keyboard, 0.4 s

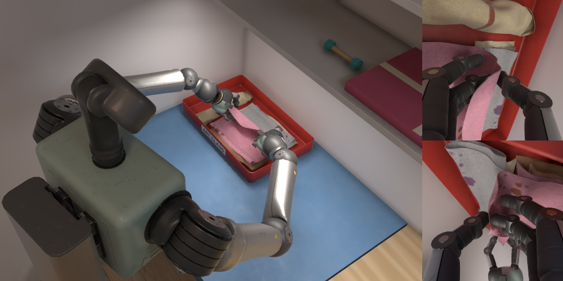R 212 1263 1208, 3 63 78, -68 58 -44, 0, tips 0 -13 146, 23 19 146, 0 5 142, -23 20 147. L 95 1272 1379, 47 76 44, 56 -65 52, 0, tips 0 11 146, 23 -20 147, 0 -4 139, -23 -20 147. Base. Camera 1349, 0 73 69, 100 -1 0

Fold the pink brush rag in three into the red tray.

R> a11 f11 s7 k6 e1 j7 L> a12 f10 s8 k5 e1 j6
